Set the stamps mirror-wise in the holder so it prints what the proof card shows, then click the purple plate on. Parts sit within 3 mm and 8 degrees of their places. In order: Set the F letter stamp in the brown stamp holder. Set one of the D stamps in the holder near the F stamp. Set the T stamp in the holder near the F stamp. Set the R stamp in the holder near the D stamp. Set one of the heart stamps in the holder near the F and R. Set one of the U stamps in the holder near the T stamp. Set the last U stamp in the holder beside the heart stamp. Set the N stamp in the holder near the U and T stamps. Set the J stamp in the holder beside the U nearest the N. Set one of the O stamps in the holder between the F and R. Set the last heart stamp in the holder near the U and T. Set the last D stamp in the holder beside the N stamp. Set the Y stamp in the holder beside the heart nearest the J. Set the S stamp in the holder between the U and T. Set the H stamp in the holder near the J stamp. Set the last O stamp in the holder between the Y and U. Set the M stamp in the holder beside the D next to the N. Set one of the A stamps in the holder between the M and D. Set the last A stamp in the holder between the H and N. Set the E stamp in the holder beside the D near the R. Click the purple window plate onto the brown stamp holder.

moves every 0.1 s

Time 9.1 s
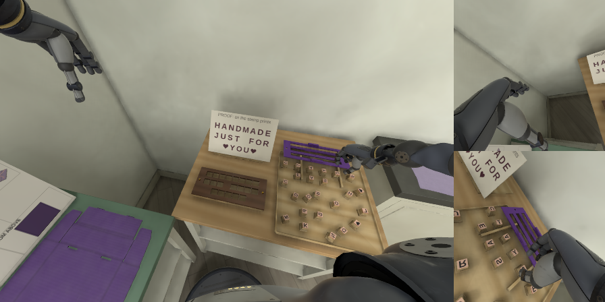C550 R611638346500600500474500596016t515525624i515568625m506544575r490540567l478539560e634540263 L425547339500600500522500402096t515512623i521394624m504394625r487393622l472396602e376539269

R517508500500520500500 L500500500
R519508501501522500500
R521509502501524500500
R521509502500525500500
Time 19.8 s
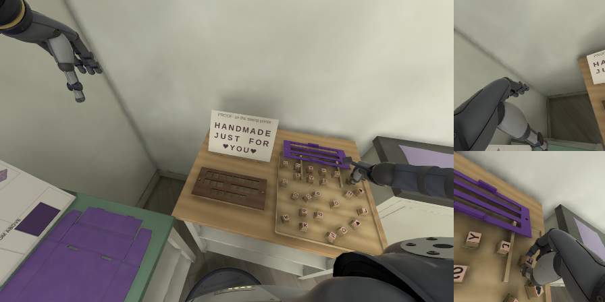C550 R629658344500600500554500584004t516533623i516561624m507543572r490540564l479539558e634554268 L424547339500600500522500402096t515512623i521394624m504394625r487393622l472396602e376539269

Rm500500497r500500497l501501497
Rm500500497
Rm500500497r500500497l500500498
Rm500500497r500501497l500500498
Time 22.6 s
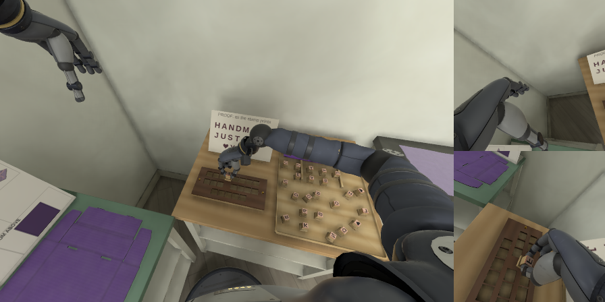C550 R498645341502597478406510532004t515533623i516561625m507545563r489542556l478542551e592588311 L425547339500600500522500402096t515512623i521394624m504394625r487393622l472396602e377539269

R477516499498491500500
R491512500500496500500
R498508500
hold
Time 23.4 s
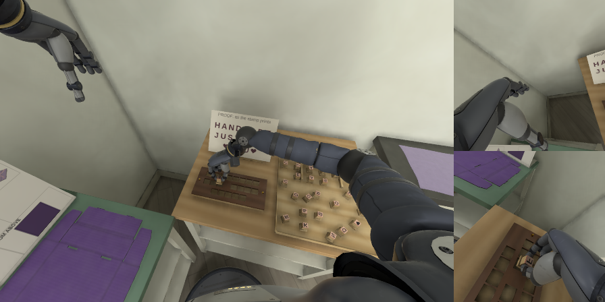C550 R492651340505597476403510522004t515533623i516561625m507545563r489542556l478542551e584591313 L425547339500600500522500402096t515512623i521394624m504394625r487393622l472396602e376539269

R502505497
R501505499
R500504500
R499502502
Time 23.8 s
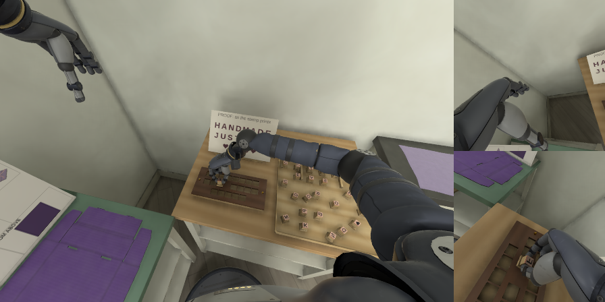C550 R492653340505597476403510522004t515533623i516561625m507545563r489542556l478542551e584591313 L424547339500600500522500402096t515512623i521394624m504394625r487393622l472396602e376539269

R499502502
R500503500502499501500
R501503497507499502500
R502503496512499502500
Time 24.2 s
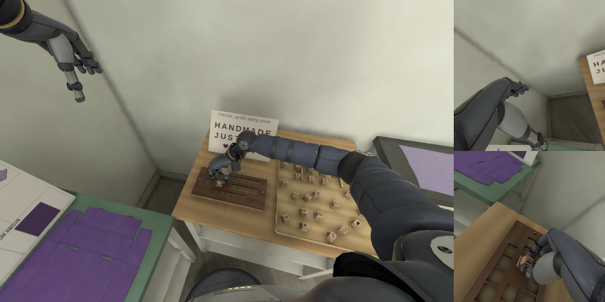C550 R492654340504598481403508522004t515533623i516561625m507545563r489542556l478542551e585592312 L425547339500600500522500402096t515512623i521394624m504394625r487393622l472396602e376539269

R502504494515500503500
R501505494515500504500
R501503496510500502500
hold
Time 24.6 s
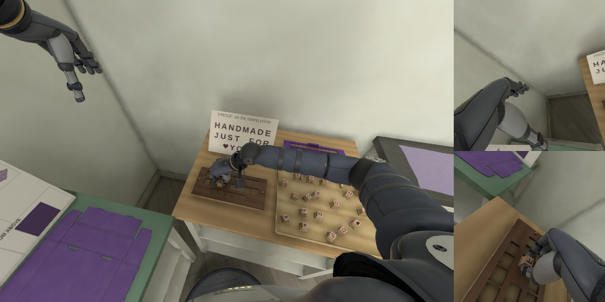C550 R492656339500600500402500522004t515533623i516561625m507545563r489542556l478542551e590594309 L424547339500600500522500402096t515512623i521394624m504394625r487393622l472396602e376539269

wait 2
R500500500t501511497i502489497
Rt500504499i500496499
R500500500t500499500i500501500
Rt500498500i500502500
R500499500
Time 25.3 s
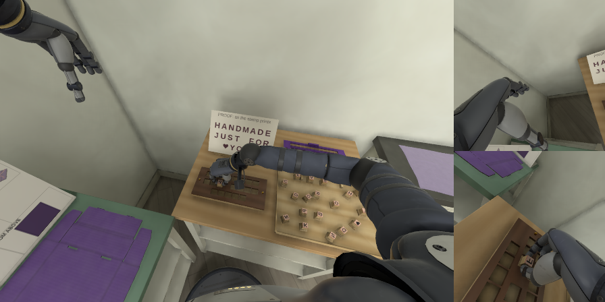C550 R492656339500600500403500522007t515532624i515563625m507545563r489542556l478542551e590594308 L424547339500600500522500402096t515512623i521394624m504394625r487393622l472396602e376539269

R500498500
R500494500
R501490500t500497500i500502500
R503481500
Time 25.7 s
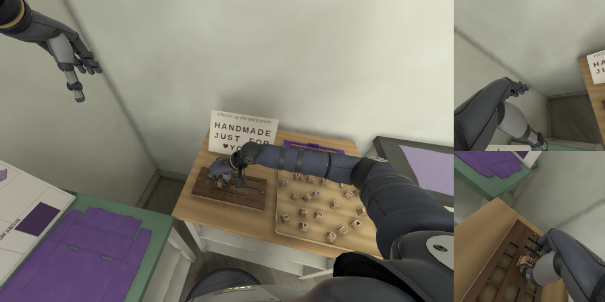C550 R493654339500600500403500522008t515531624i515564625m507545563r489542556l478542551e591593309 L424547339500600500522500402096t515512623i521394624m504394625r487393622l472396602e376539269

R507474498t500497500i500502500m500499502r500499502l500499501
R519478496500502500500t500497500i500502500m500499506r500499504l501498503
R533487494500504500500i500502500l500499502
R548494492500505500500t500498501m500500506r500499506l501499505
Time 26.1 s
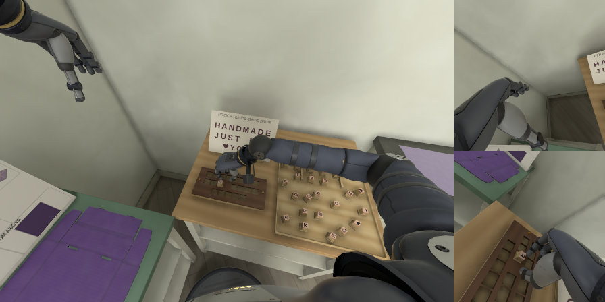C550 R501645337500600501403500525013t515527624i515567625m507543568r490541560l478540554e599588306 L425547339500600500522500402096t515512623i521394624m504394625r487393622l472396602e377539269

R557498490499506501500m500500502
R562501489499507500500i500501500m499500502r500499505l501499504
R562500489500507500500m499500502r500500502e543468464
R562500488500506500500r500500502l500500502
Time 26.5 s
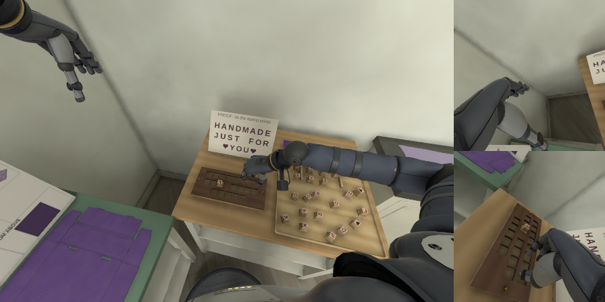C550 R526644333500600500406499535015t515526625i516568625m506543571r490540565l479539558e619577291 L424547339500600500522500402096t515512623i521394624m504394625r487393622l472396602e376539269

R562501489499506500500m500500502
R562504489499507500500m500500502
R560508489500507500500m500500502
R552513490500506499500
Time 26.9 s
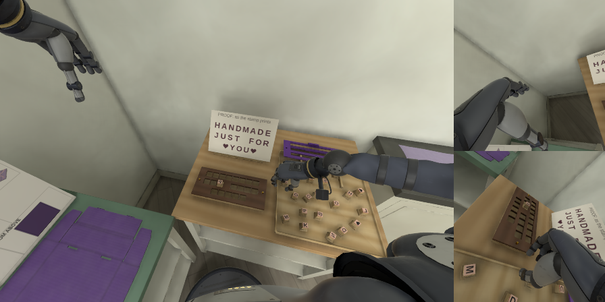C550 R553646328499600500410499544015t515526625i516569625m506543573r490540566l478539560e631561275 L424547339500600500522500402096t515512623i521394624m504394625r487393622l472396602e376539269

R542516493500505499500
R527513496
R513508498499501500500
R504503500
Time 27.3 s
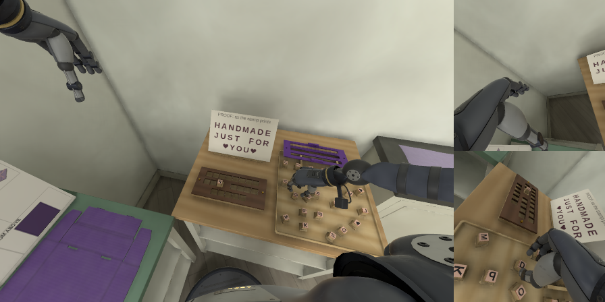C550 R566651326500600500412500548015t515526625i516569625m506543574r490540566l478539560e633556270 L424547339500600500522500402096t515512623i521394624m504394625r487393622l472396602e376539269

R501501500
hold
hold
R499504500t500502500i499497500
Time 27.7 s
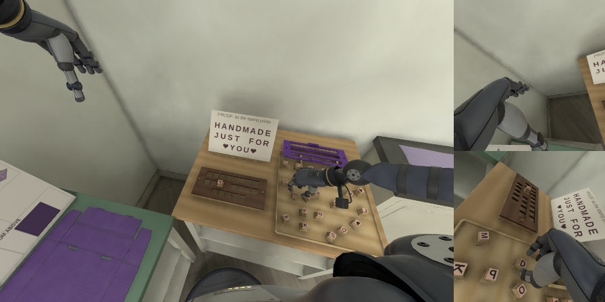C550 R567651326500600500412500548015t515526625i516569625m506543574r490540566l478539560e633556270 L424547339500600500522500402096t515512623i521394624m504394625r487393622l472396602e376539269

R499509500t500504499i500498500
R500512500t501510498i501493499m500501498r500500498l501500498
R500513500t500505500i500496500m500501501r501500500l501500500
R500511500
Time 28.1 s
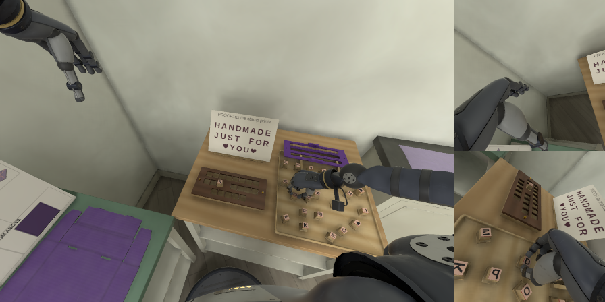C550 R566657326500600500412500548007t515532624i516564625m506544573r490540566l479539559e632559272 L425547339500600500522500402096t515512623i521394624m504394625r487393622l472396602e376539269

R500507500t499497501i499502501r500500501l500500501
R500503500t501506498i501493498m500500499r499500499l500500499
Rt501513496i502486496m500500497r500500497l500500497
Rt502517495i503483495r500500497
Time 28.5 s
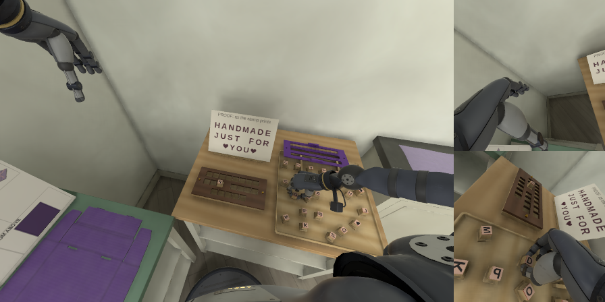C550 R566658326500600500412500548004t515533624i516562625m506544572r490540564l479539558e632560272 L425547339500600500522500402096t515512623i521394624m504394625r487393622l472396602e376539269

Rt501515495i502485495m500500497r500500497l501500497
R500496500t501515495m500500497r500500497
R500491500500499500500m500500497r500500497l501501498
R498480500500498500500m500500497r500500497l500501498
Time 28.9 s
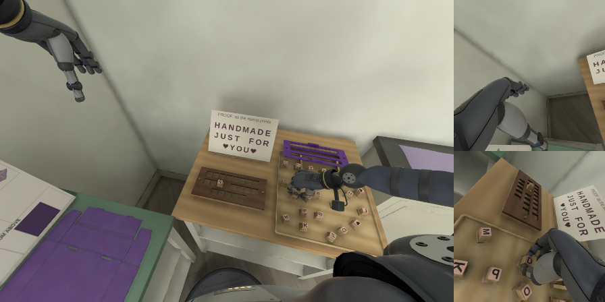C550 R566655326500600500412500547004t515534624i515562625m506544569r490540561l479540555e632559272 L424547339500600500522500402096t515512623i521394624m504394625r487393622l472396602e376539269

R493471502500496500500m500500497r500500497l500500498
R481470506500488500500m500500497l500500498
R468477509500478500500m500500497r500501498l500501498
R453487515501468500500
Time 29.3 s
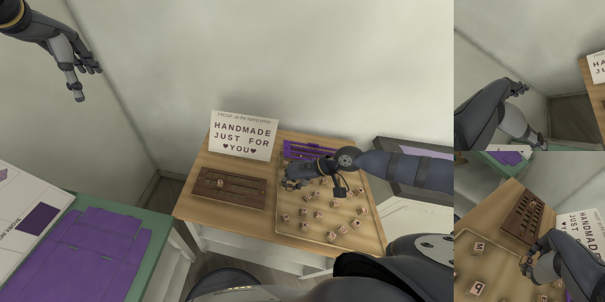C550 R556644329500600500403500525004t515534624i515562625m506544565r490540558l479541552e632560274 L424547339500600500522500402096t515512623i521394624m504394625r487393622l472396602e376539270

R442495519501461499500m500501497l500501499e470541551
R437499519503458498500r499501499l500501499
R436500519506457498500
R436500517507457499500
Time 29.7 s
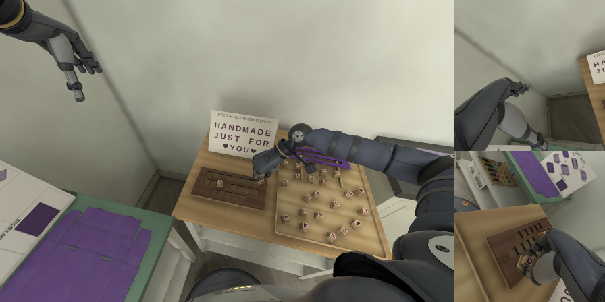C550 R529644337500600507407502463004t515534624i515562625m506545563r490541557l478542551e615577297 L425547339500600500522500402096t515512623i521394624m504394625r487393622l472396602e376539269

R437499517508457500500r500501499
R437500517508457502500e431513545
R438501517508458503500e428506539
R443503516507461504500e429503530
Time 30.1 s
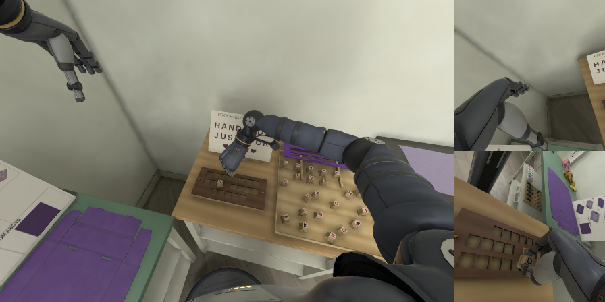C550 R502644345489598515447507415004t515534624i515562625m506545562r490542556l478542551e585584316 L425547339500600500522500402096t515512623i521394624m504394625r487393622l472396602e376539269

R451507514506465504500
R466512510504475503500
R480515506502486502500
R492513503501494501500
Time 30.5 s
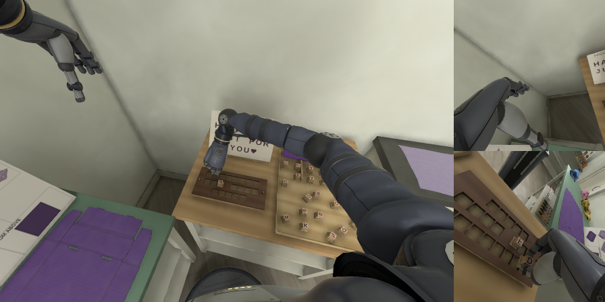C550 R488649349481597514476510403004t515534624i515562625m506545562r490542556l478542551e563585322 L425547339500600500522500402096t515512623i521394624m504394625r487393622l472396602e377539269

R499508500
R501504500
hold
hold
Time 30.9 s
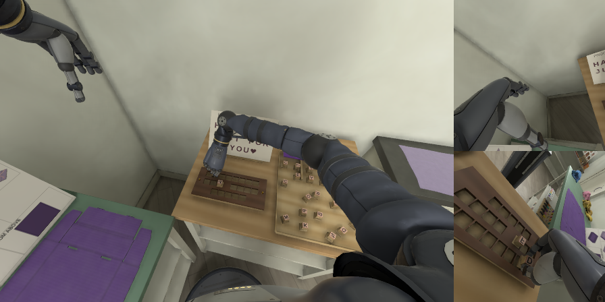C550 R488651349481597515477510403004t515534624i515562625m506545562r490542556l478542551e561586322 L425547339500600500522500402096t515512623i521394624m504394625r487393622l472396602e376539269

hold
R501502499
R502504499
R501505500
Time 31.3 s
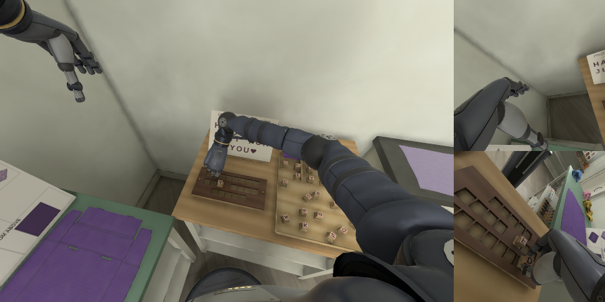C550 R488652349481597515477510403004t515534624i515562625m506545562r490542556l478542551e561587322 L425547339500600500522500402096t515512623i521394624m504394625r487393622l472396602e376539269

R500505500
R500504499
R501502498
R502501499
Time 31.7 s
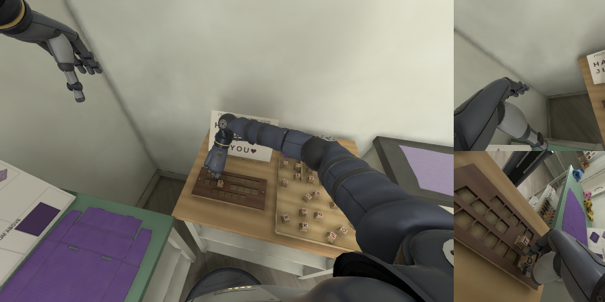C550 R489653349481597515477510403004t515534624i515561625m506545562r490542556l478542551e561588321 L425547339500600500522500402096t515512623i521394624m504394625r487393622l472396602e376539269

R501502500499500498500
R499504502496501494500
R496504503492501490500
R494504504490501488500
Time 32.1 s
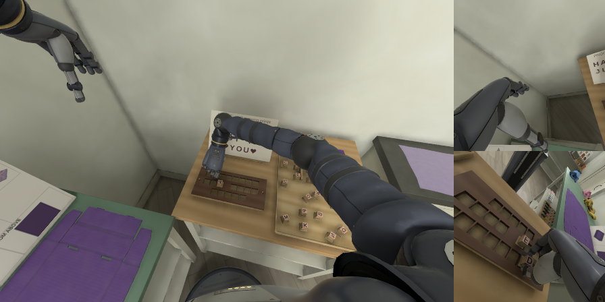C550 R488655349491599507477504403004t515534624i515562625m506545562r490542556l478542551e554587322 L424547339500600500522500402096t515512623i521394624m504394625r487393622l472396602e376539269

R495504504491500488500
R497502502495500492500
hold
hold
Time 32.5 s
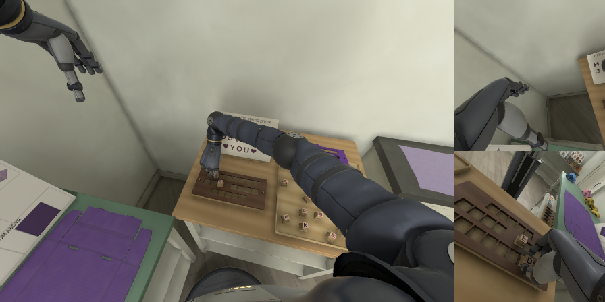C550 R488656350500600500477500403004t515534624i515561625m506545562r490542556l478542551e541585322 L425547339500600500522500402096t515512623i521394624m504394625r487393622l472396602e376539269

hold
R500500500t501511497i502489497r500501500
Rt501504499i501496499
Rt500499500i500501500r500499500
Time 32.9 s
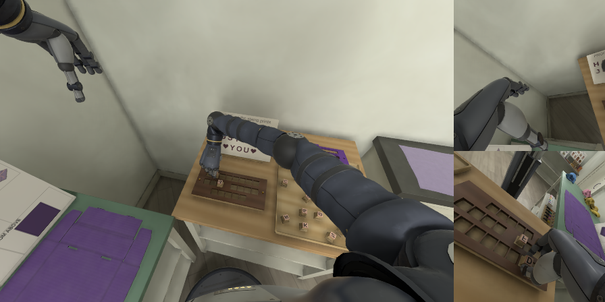C550 R488656350500600500477501403006t515533624i516562625m506545562r490542556l478542551e541585322 L425547339500600500522500402096t515512623i521394624m504394625r487393622l472396602e376539269

Rt500498500i500502500r500499500
R500499500t500498500i500502500
R500498500
R500494500
R501490500t500495500i500503500m500499504r500500503l500499503
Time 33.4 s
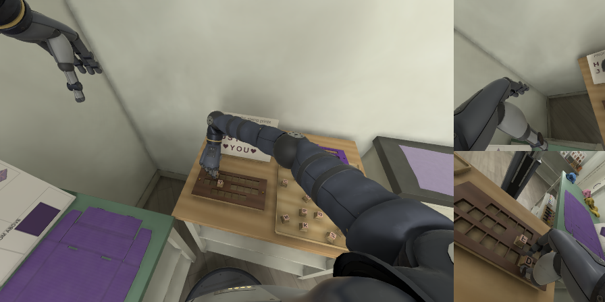C550 R487655350500600501476501403009t515531624i516564625m506545562r490542556l478542551e542585322 L425547339500600500522500402096t515512623i521394624m504394625r487393622l472396602e376539269

R504481500500502500500m500498507r500499504
R509475501500505500500i500503500m500499508r500497504l501498506
R522478503500512501500t500498500i499502500m500498504r500499506l500499503e540494506
R536487504499519501500m500499503l500500503e555497501
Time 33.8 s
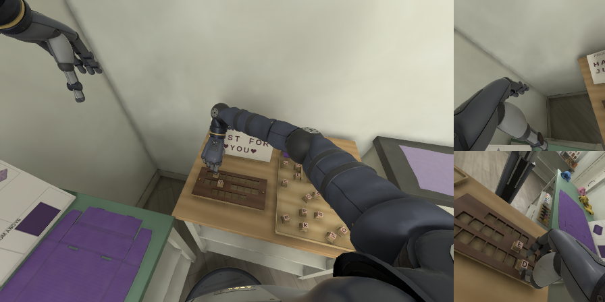C550 R492646351500600501468501405014t515526624i516568625m506543570r490539562l478540556e553582324 L425547339500600500522500402096t515512623i521394624m504394625r487393622l472396602e377539269

R551495506499526500500m500500502l500500502e568501492
R560499507500532500500m500501503r500500502e575502484
R564500507500534500500e574500477
R565500507500534501500r500500501l500500501e569497471
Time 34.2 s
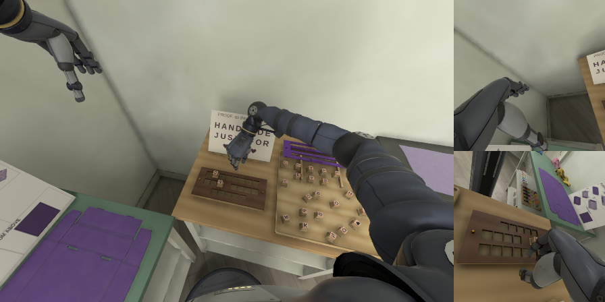C550 R516644354500600501430501428015t515526624i515569625m507543573r490540565l478540558e583582318 L424547339500600500522500402096t515512623i521394624m504394625r487393622l472396602e376539269

R564500507500534501500e563494467
R564500507500534500500e556491466
R564500508499534500500l501499501e549488464
R564501508500534500500e543486464
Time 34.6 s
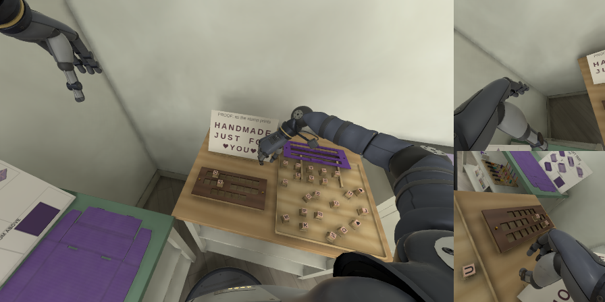C550 R544644357500600500404500473015t515526624i515569625m507543573r490540566l478539559e608579303 L424547339500600500522500402096t515512623i521394624m504394625r487393622l472396602e376539269

R563504507500534500500e537485465
R562508507500533500500e530486468
R554512507500529500500
R543515505500523500500
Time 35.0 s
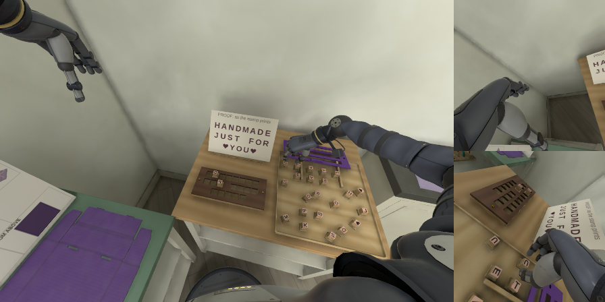C550 R570647361500600500402500521015t515526624i515569625m507543573r490540566l479539560e621573290 L424547339500600500522500402096t515512623i521394624m504394625r487393622l472396602e376539269

R527513503500514500500
R513508502500507499500
R504504501
R501501500
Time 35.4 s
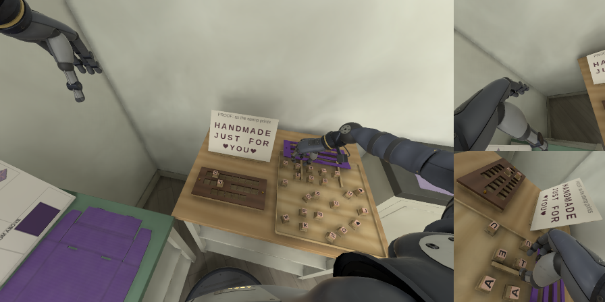C550 R578652361500600500406500535015t515526624i515569625m507543573r490540566l479539560e623573287 L424547339500600500522500402096t515512623i521394624m504394625r487393622l472396602e376539269

R499500500501500500500
hold
hold
R500504500t500502500i500497500
